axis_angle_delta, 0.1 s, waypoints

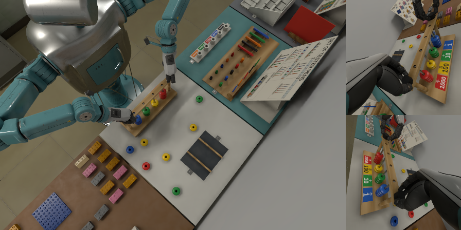R 450 -144 1000, 0 -1 -100, 70 72 -1, 21, tips 15 27 124, 22 63 126, 4 63 125. L 449 138 1000, 0 1 -100, -82 58 1, 21, tips 15 -27 124, 21 -64 126, 4 -61 125. Base. Camera 771 -205 1882, -20 23 -95, 75 67 1

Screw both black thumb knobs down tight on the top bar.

right position: 0.0 -0.1 0.0; rotation: 0.00 0.00 -1.00 20.0; gripper: 0.7; thumb: 0.1 0.7 -0.2; index: -0.1 -0.7 -0.2; middle: 0.0 -0.2 -0.1
left position: 0.0 0.0 0.0; rotation: -0.02 0.02 -1.00 21.5; gripper: 0.6; thumb: 0.0 -0.7 -0.2; index: -0.1 0.6 -0.2; middle: 0.0 0.2 -0.1
base: 0.0 0.0 0.0
